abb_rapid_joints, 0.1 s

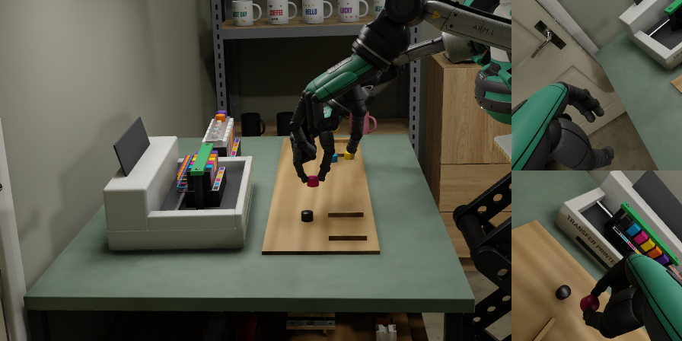R joints 78 18 -81 107 37 -86 72, 468 82 90, 0 0 -100, 97 24 0, 9, tips 15 29 124, 15 62 125, 7 44 63, -10 42 57, -22 41 51. L joints 106 102 -79 119 86 -72 18, 430 430 247, 0 0 -100, -100 0 0, 43, tips 15 -18 125, 24 -76 125, 6 -76 125, -10 -40 66, -21 -39 59. Torso joints 225. Base. Camera 433 1466 528, 10 -95 -29, -99 -9 -4
T_ROB_R: MoveAbsJ [78.3,17.6,-80.8,107.2,37.1,-86.5,71.7], vmax, fine, tool0;
T_ROB_R: g_MoveTo 8.6;
T_ROB_R: Set_thumb [14.9,29.4,124.3];
T_ROB_R: Set_index [15.4,61.6,125.2];
T_ROB_R: Set_middle [6.7,44.5,63.3];
T_ROB_R: Set_ring [-9.7,42.0,56.5];
T_ROB_R: Set_little [-21.9,41.4,51.1];
T_ROB_L: MoveAbsJ [106.1,101.9,-78.9,118.9,86.4,-71.9,18.2], vmax, fine, tool0;
T_ROB_L: g_MoveTo 42.8;
T_ROB_L: Set_thumb [14.8,-17.8,124.6];
T_ROB_L: Set_index [23.9,-75.6,125.5];
T_ROB_L: Set_middle [6.1,-75.6,125.1];
T_ROB_L: Set_ring [-10.1,-40.3,65.9];
T_ROB_L: Set_little [-21.5,-38.7,59.2];
Set_torso [224.8];
Set_base [0.0,0.0,0.0];

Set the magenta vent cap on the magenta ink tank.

T_ROB_R: MoveAbsJ [79.2,23.7,-77.3,107.2,40.7,-85.0,66.8], vmax, fine, tool0;
T_ROB_R: g_MoveTo 0.0;
T_ROB_R: Set_thumb [16.2,47.2,119.2];
T_ROB_R: Set_index [18.1,44.7,119.3];
T_ROB_R: Set_middle [6.7,44.7,63.1];
T_ROB_R: Set_ring [-10.7,43.0,55.6];
T_ROB_R: Set_little [-21.4,40.8,51.5];
T_ROB_L: g_MoveTo 42.6;
T_ROB_L: Set_thumb [14.9,-18.0,124.6];
T_ROB_L: Set_index [23.3,-75.2,125.2];
T_ROB_L: Set_middle [6.0,-76.3,125.3];
T_ROB_L: Set_ring [-10.1,-40.2,65.9];
T_ROB_L: Set_little [-21.2,-38.7,59.3];
Set_base [-0.2,0.1,0.0];
